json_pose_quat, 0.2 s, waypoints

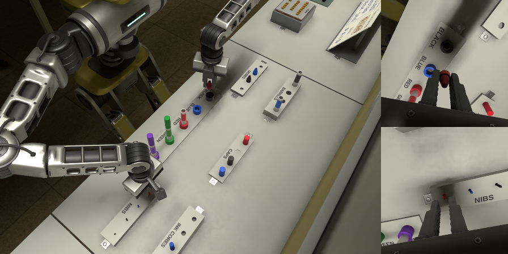R 370 -298 63, 0 0 -100, -1 -100 0, 16. L 308 109 125, 0 0 -100, 94 35 0, 18. Base. Camera 667 -479 906, -33 43 -84, 80 60 0
{"right": {"position": [0.370, -0.298, 0.063], "rotation": [0.000, -1.000, 0.003, 0.000], "gripper": 0.016}, "left": {"position": [0.308, 0.109, 0.125], "rotation": [0.002, -0.569, -0.823, -0.001], "gripper": 0.018}, "base": [0.000, 0.000, 0.000]}

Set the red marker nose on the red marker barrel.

{"right": {"position": [0.370, -0.297, 0.064], "rotation": [0.003, -1.000, 0.000, 0.000]}, "left": {"position": [0.299, 0.032, 0.134], "rotation": [0.002, -0.432, -0.902, -0.002], "gripper": 0.014}}
